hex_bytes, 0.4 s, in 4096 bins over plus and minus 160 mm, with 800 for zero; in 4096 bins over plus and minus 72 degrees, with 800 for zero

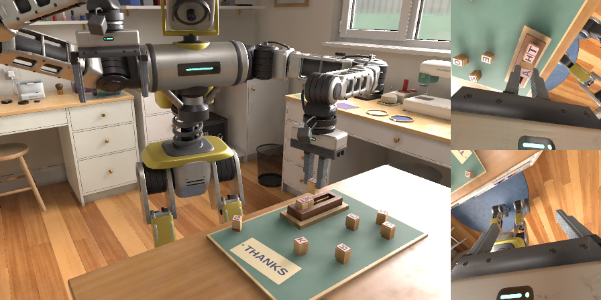R -224 151 712, 0 100 0, -93 0 -36, 110. L 198 357 728, 0 100 0, -69 0 73, 21. Base. Camera 1314, 0 36 93, 100 1 0

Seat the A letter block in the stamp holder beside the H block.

8008008008008008000007957FF8D98018058E7FFF800800800
